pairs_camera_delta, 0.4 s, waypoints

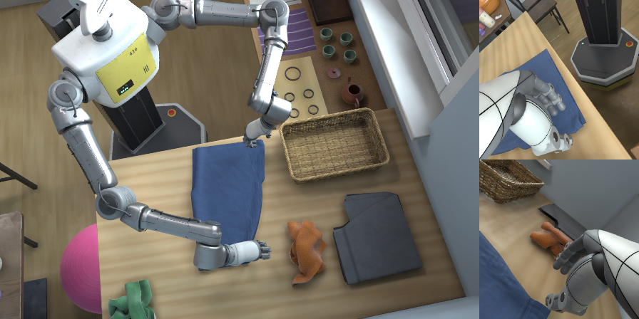R 52 320 1449, 25 33 91, 95 -26 -17, 42, tips 14 22 134, 25 80 135, 7 80 135, -11 80 131. L 80 -86 1608, 28 32 91, 94 -27 -19, 40, tips 14 -22 135, 25 -78 136, 7 -79 135, -11 -79 131. Base. Camera 1534, -4 -38 -92

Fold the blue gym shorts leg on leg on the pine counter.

R: position x=+0 y=+0 z=+0 grip=+1 thumb thumb_x=+0 thumb_y=+0 thumb_z=+0 index index_x=+0 index_y=+0 index_z=+0 middle middle_x=+0 middle_y=+0 middle_z=+0 ring ring_x=+0 ring_y=+0 ring_z=+0 | L: position x=+0 y=+0 z=+0 grip=+1 thumb thumb_x=+0 thumb_y=+0 thumb_z=+0 index index_x=+0 index_y=+0 index_z=+0 middle middle_x=+0 middle_y=+0 middle_z=+0 ring ring_x=+0 ring_y=+0 ring_z=+0 | base forward=+12 left=+55 turn_left=-6.9
